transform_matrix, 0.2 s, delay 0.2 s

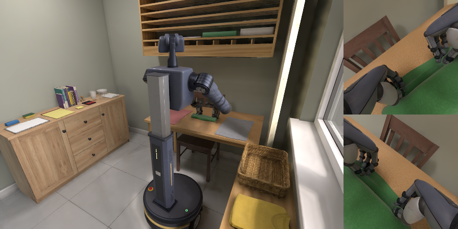R 649 -66 58, -1 16 -99, 95 30 4, 2, tips 16 29 124, 22 45 124, 4 48 125, -12 47 121, -28 49 109. L 635 78 57, 2 -15 -99, -100 9 -3, 3, tips 16 -45 121, 21 -59 124, 5 -66 124, -13 -62 121, -28 -62 109. Base. Camera -924 -710 788, 74 55 -39, 59 -81 -3
right matrix: -0.302 0.953 -0.010 0.649 0.940 0.300 0.160 -0.066 0.156 0.039 -0.987 0.058; gripper: 0.002; thumb: 0.016 0.029 0.124; index: 0.022 0.045 0.124; middle: 0.004 0.048 0.125; ring: -0.012 0.047 0.121; little: -0.028 0.049 0.109
left matrix: -0.090 -0.996 0.021 0.635 -0.984 0.086 -0.154 0.078 0.152 -0.035 -0.988 0.057; gripper: 0.003; thumb: 0.016 -0.045 0.121; index: 0.021 -0.059 0.124; middle: 0.005 -0.066 0.124; ring: -0.013 -0.062 0.121; little: -0.028 -0.062 0.109
base: 0.000 0.000 0.000

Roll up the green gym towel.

right matrix: -0.299 0.954 -0.017 0.647 0.942 0.298 0.157 -0.068 0.155 0.031 -0.987 0.056; gripper: 0.000; thumb: 0.017 0.047 0.119; index: 0.020 0.038 0.120; middle: 0.005 0.042 0.123; ring: -0.012 0.047 0.120
left matrix: -0.086 -0.996 0.016 0.634 -0.985 0.083 -0.154 0.079 0.152 -0.029 -0.988 0.057; gripper: 0.000; thumb: 0.016 -0.051 0.119; index: 0.021 -0.054 0.122; middle: 0.005 -0.064 0.124
